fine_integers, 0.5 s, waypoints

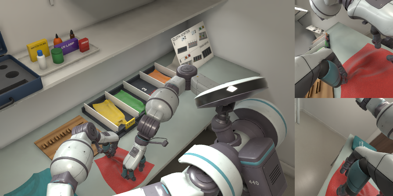R 416 222 54, 0 1 -100, -3 100 1, 39, tips 18 9 153, 30 68 155, 6 69 155. L 593 211 50, 0 0 -100, -3 100 0, 0, tips 18 -46 154, 26 -64 155, 6 -60 154. Base. Camera -132 744 1131, 53 -57 -63, -72 -69 2
41634,22222,5400,514,-31366,-86,3917,1751,867,15339,2990,6781,15462,575,6867,15462,59308,21068,5001,-547,31392,-44,0,1847,-4585,15386,2598,-6384,15499,647,-6030,15438,0,0,0

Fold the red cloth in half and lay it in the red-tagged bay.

41936,22543,2689,506,-31378,-97,3950,1757,844,15337,2938,6857,15394,573,6858,15463,59318,21062,4991,-549,31394,-48,0,2402,-7522,14233,2896,-4257,14622,655,-5204,14928,2,12,4
